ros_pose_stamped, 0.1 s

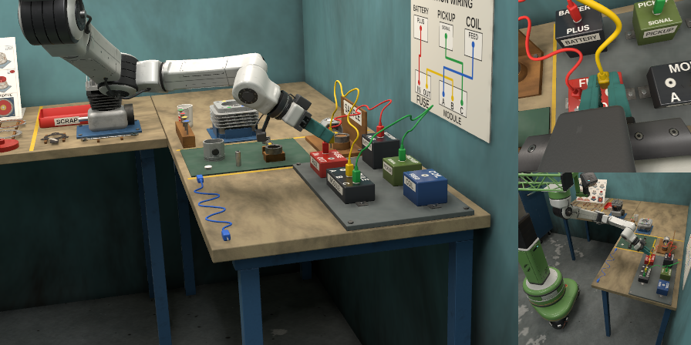R 943 55 113, 79 -12 -60, -15 -99 0, 14. Base. Camera 144 -1731 631, 32 90 -30, 94 -35 -5
pose: {position: {x: 0.9435, y: 0.0555, z: 0.1131}, orientation: {x: 0.892, y: -0.066, z: 0.446, w: 0.033}}
gripper: {position: 0.0136}
base: {forward: 0.0000, left: 0.0000, turn_left: 0.000}

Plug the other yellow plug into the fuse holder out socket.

pose: {position: {x: 0.9432, y: 0.0554, z: 0.1130}, orientation: {x: 0.892, y: -0.067, z: 0.445, w: 0.033}}
gripper: {position: 0.0000}
base: {forward: 0.0001, left: 0.0000, turn_left: 0.000}
